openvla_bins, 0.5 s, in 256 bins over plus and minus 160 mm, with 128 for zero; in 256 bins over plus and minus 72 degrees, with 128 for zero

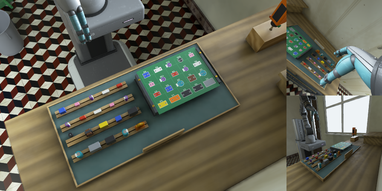R -152 -169 577, -1 38 92, 44 83 -34, 81, tips 13 -10 103, 19 89 104, 4 90 105. Base. Camera 796, 1 -38 -92

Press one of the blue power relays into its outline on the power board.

144 164 140 128 128 128 199 128 137 129 128 115 129 128 118 128 128 128 128
